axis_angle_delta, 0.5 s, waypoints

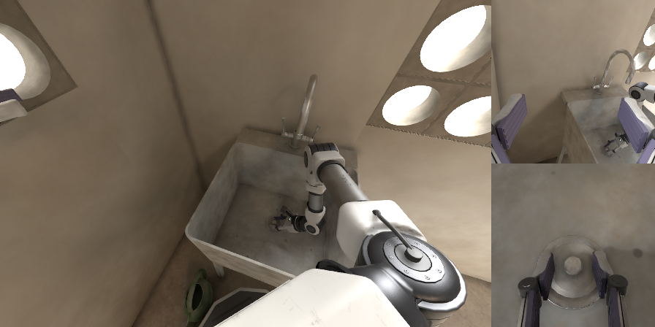R 404 -337 576, 57 41 -71, 59 -81 1, 43. L 586 201 1281, 38 -92 -7, -91 -38 15, 96. Camera 125 -34 1457, 59 -29 -75, -44 -90 0

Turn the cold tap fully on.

right position: 2.4 -5.0 17.5; rotation: 0.11 -0.26 -0.96 28.7
left position: 0.0 0.0 0.0
